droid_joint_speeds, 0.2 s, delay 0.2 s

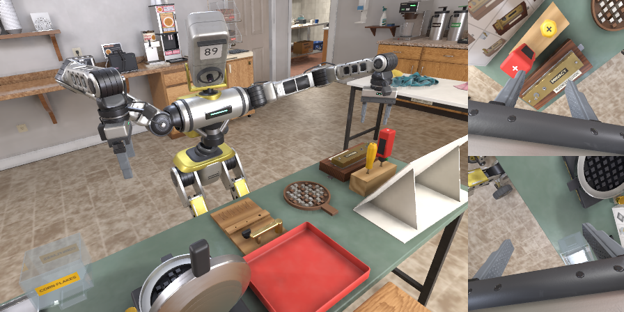R joints 7 133 4 103 -46 91 119, 330 -392 335, 0 0 -100, 96 -29 0, 110. L joints 116 64 -100 70 97 -107 -52, 457 471 260, 0 -2 -100, -84 -54 2, 64. Torso joints 307. Base. Camera 1025 -470 671, -77 44 -47, 53 85 -8

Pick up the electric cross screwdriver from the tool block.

[-0.01, 0.01, 0.01, -0.02, 0.01, 0.01, 0.00, 0.00, -0.05, -0.28, -0.20, -0.57, 0.08, 0.13, -1.01, 0.42, -0.006, 0.000, 0.000, 0.00]
